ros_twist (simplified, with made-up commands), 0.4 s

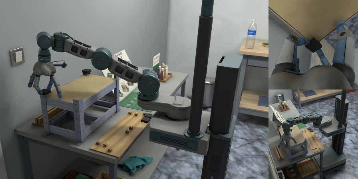R 696 276 252, 11 1 -99, 0 100 1, 37, tips 0 -27 157, 97 0 156, 0 29 157, -97 0 156. Base. Camera -263 1274 791, 38 -84 -38, -91 -42 1

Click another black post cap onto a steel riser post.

twist: {linear: {x: 0.002, y: 0.000, z: -0.001}, angular: {x: 0.00, y: 0.00, z: 0.00}}
gripper: {position: 0.055}
thumb: {thumb_x: 0.000, thumb_y: -0.033, thumb_z: 0.005}
index: {index_x: 0.034, index_y: 0.000, index_z: -0.019}
middle: {middle_x: 0.000, middle_y: 0.036, middle_z: 0.006}
ring: {ring_x: -0.036, ring_y: 0.000, ring_z: -0.022}
cmd_vel: {linear: {x: 0.000, y: 0.000}, angular: {z: 0.000}}
